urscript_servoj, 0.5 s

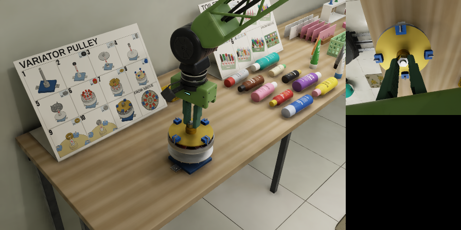R joints -1 41 92 0 47 90, 915 11 923, 0 0 -100, 100 0 0, 19. Torso joints 567. Base. Camera 485 640 1495, 50 -64 -58, -79 -62 0
servoj([-0.0124, 0.7081, 1.6036, 0.0014, 0.8277, 1.5781])
rq_move(207)
set_torso([0.567])
set_base([0.000, 0.000, 0.0000])

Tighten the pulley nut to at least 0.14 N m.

servoj([-0.0126, 0.7040, 1.6008, 0.0012, 0.8346, 1.5846])
rq_move(109)
set_base([0.000, 0.000, 0.0001])
